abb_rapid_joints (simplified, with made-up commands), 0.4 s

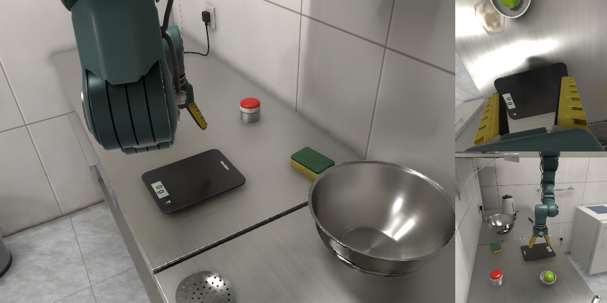R joints 17 -25 65 60 0 -100 -17, 319 -159 104, 0 0 -100, 0 -100 0, 92. Torso joints 504. Camera -476 105 635, 73 -36 -58, -48 -88 -5
MoveAbsJ [16.7,-25.2,64.6,60.3,-0.1,-99.9,-16.8], v10, fine, tool0;
g_MoveTo 91.9;
Set_torso [504.2];

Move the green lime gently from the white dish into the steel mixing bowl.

MoveAbsJ [13.4,1.4,53.8,41.3,0.0,-96.1,-13.4], v300, fine, tool0;
